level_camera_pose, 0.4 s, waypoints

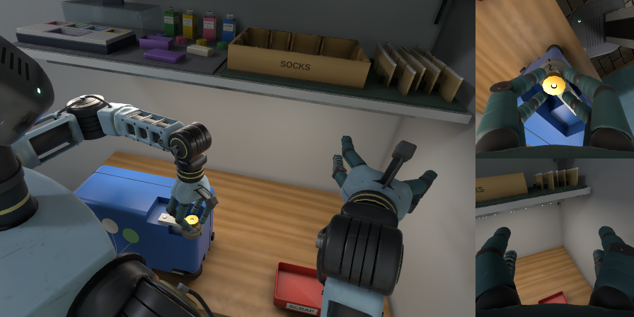R 251 262 389, 49 10 87, 86 11 -50, 112, tips 19 -66 131, 19 66 131, -19 66 131, -19 -66 131. L -73 539 526, 0 100 0, -76 0 -65, 22, tips 19 19 131, 19 -19 131, -19 -19 131, -19 19 131. Base. Camera 774, 4 56 83, 100 -8 0
R563565347549510587586511450112t500500500i500500500m500500500r500500500 L482635381500600500424500435022t500500500i500500500m500500500r500500500 B500500500

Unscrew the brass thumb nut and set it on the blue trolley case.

L482635381500600500404500528021m500501500
